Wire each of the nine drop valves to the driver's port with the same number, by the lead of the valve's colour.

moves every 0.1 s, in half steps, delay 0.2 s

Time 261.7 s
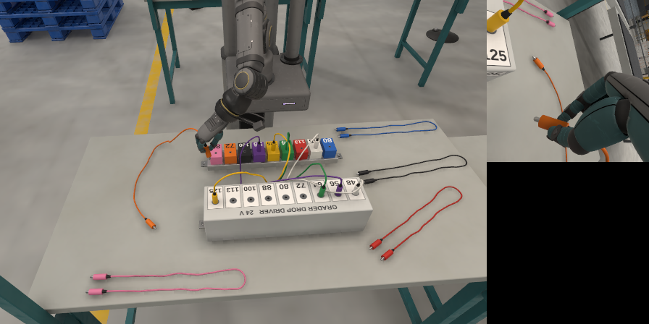C546 R475646404480594527417498444001t516530604i513550605m505538552e503559474

R556548584546500529500
R551556576544500527500
R540564559535500522500
R527562540523500514500t501518493i503481492
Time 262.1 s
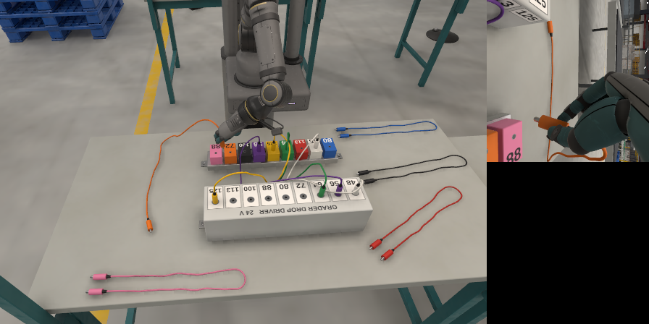C546 R485653419465579551417499444001t516530604i513550605m505538552e508562469

R514546523514500507500t501511496i502488496
hold
R502512504
hold
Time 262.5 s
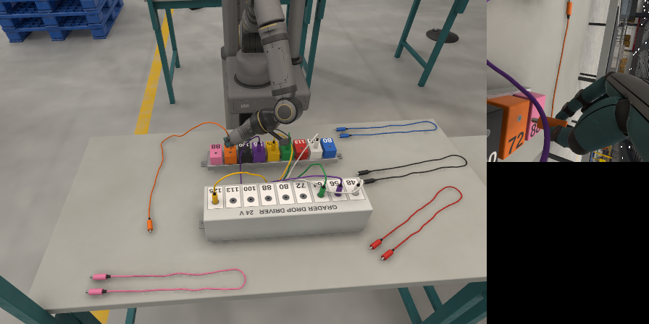C546 R488660425460571558417500444002t515530604i516550606m505538552e510566464

hold
hold
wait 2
R498504502
R496510504
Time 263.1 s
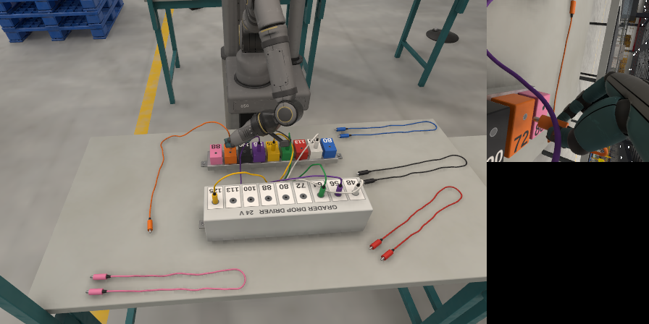C546 R489661425460571559417500444002t516530604i514550606m505538552e510567463

R496514504
R496516502
R498514500
R498512500
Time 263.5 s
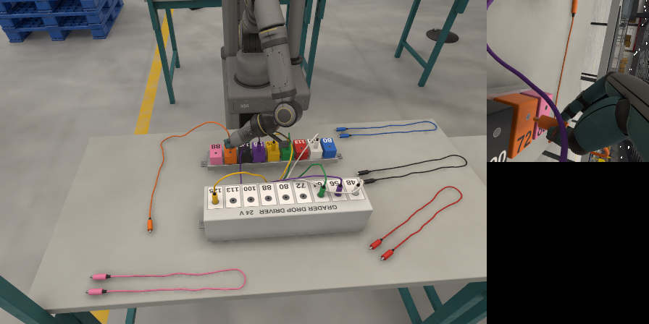C546 R488663425460571559417500444002t516530604i514550606m505538552e510568462

hold
hold
hold
hold
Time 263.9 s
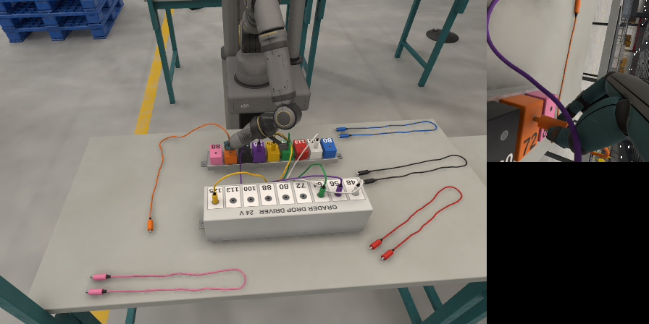C546 R488664425460571559417500444002t516530604i514550606m505538552e510568461

hold
hold
hold
R498502500
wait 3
Rt502511496
hold
R500502498
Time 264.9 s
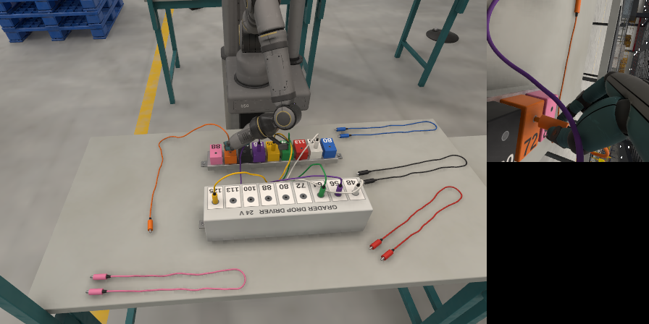C546 R488665425460571559417500444002t516529604i514550606m505538552e510569461

Rt498512496
R500504498
R500506498
R500508498
